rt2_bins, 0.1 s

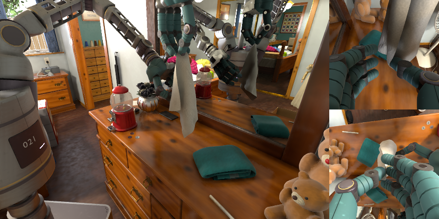R 755 172 489, 9 -10 -99, -63 76 -13, 0, tips 0 -11 231, 37 5 233, 0 16 237, -37 2 232. L 756 246 259, 55 -61 -58, -74 -68 1, 29, tips 0 30 232, 37 -27 235, 0 -27 235, -37 -27 235. Camera 748 -547 562, -7 90 -42, 100 7 -1

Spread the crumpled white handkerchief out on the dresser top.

0 128 128 128 128 128 128 255 128 128 128 128 128 128 128 128 128 128 128 128 128 128 128 128 128 128 222 128 123 128 128 128 128 128 131 128 128 128 128
